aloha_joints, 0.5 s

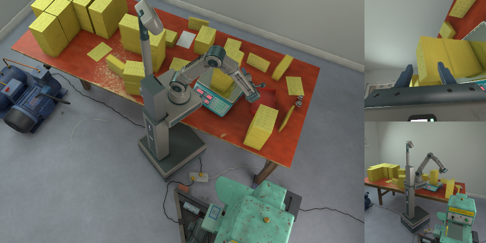R joints 57 25 -1 112 59 94 116, 414 -214 421, 51 80 -30, 1 -36 -93, 57. Torso joints 599. Base. Camera -645 -836 1940, 31 34 -89, 78 -62 3
[1.001, 0.434, -0.026, 1.956, 1.037, 1.645, 2.030, 0.52, 0.599, 0.000, 0.000, 0.000]

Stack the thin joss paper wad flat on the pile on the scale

[0.933, 0.551, -0.033, 1.693, 0.856, 1.446, 1.978, 0.52, 0.600, 0.000, 0.000, 0.000]
